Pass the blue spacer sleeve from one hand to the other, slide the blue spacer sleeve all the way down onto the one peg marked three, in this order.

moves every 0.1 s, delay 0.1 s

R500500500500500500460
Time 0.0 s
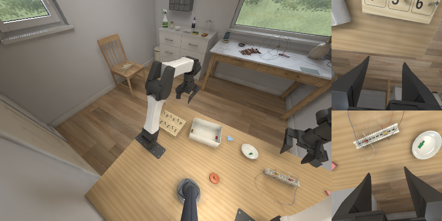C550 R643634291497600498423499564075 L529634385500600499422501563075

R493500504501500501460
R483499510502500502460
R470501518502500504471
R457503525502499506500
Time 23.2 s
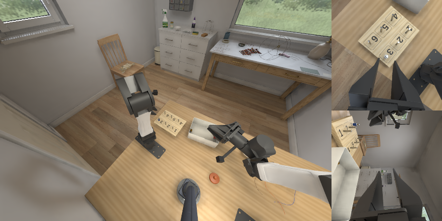C550 R553617323436495577494401488028 L490633360556581484488489401032

hold
hold
hold
hold
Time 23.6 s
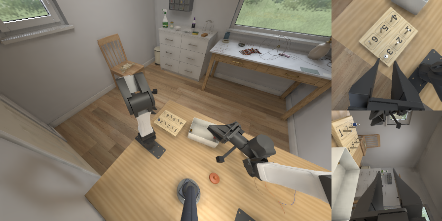C550 R553617323436495577494401488028 L490632360556581484488489401032

hold
hold
hold
hold
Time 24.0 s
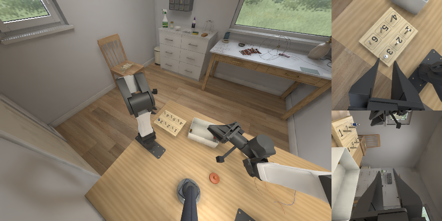C550 R553617323436495577494401488028 L490632360556581484488489401032

hold
hold
hold
hold
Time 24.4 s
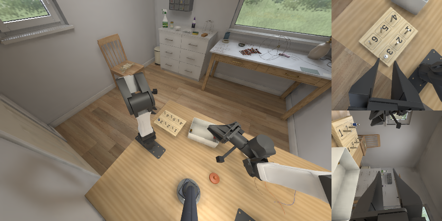C550 R553617323436495577494401488028 L490632360556581484488489401032

done
